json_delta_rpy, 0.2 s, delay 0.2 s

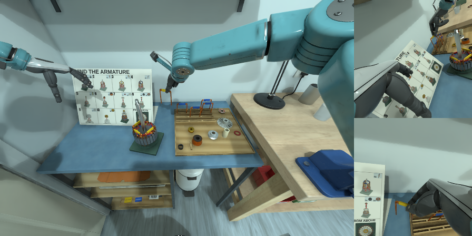R 667 -82 1034, 27 43 -86, 79 -61 -5, 0, tips 15 39 124, 16 54 126, 6 45 63. L 667 289 1067, -5 -14 -99, -68 73 -7, 96, tips 15 12 123, 21 -106 124, 4 -106 125. Base. Head -12 42. Camera 177 -18 1302, 73 -15 -67, -21 -98 0

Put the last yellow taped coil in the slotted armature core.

{"right": {"position": {"x": -30.4, "y": 26.5, "z": -5.7}, "rotation": {"roll": 0.0, "pitch": -0.7, "yaw": -4.5}}}
